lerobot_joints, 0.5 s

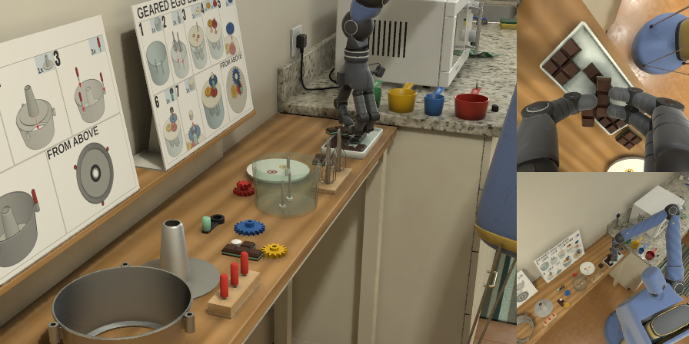R joints 129 18 -122 122 -56 22 30, 607 -9 43, 0 -1 -100, -94 34 -1, 15, tips 0 -20 159, 15 18 160, -15 18 160. Torso joints 555. Base. Camera -508 1444 638, 66 -66 -36, -71 -71 0
{"j1.pos": 128.9, "j2.pos": 17.9, "j3.pos": -122.0, "j4.pos": 122.1, "j5.pos": -56.0, "j6.pos": 21.7, "j7.pos": 30.4, "grip.pos": 10, "thumb_x.pos": 0.0, "thumb_y.pos": -19.8, "thumb_z.pos": 158.7, "index_x.pos": 15.2, "index_y.pos": 18.1, "index_z.pos": 160.0, "middle_x.pos": -15.2, "middle_y.pos": 18.2, "middle_z.pos": 160.0, "t1.pos": 555.1, "forward.pos": 0.0, "left.pos": 0.0, "turn_left.pos": 0.0}

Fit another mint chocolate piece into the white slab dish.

{"j1.pos": 131.5, "j2.pos": 18.0, "j3.pos": -123.7, "j4.pos": 126.7, "j5.pos": -52.8, "j6.pos": 20.6, "j7.pos": -5.3, "grip.pos": 1, "thumb_x.pos": 0.0, "thumb_y.pos": -15.2, "thumb_z.pos": 156.3, "index_x.pos": 15.2, "index_y.pos": 13.9, "index_z.pos": 158.2, "middle_x.pos": -15.2, "middle_y.pos": 15.2, "middle_z.pos": 158.8, "t1.pos": 555.4, "forward.pos": 0.0, "left.pos": 0.0, "turn_left.pos": 0.0}
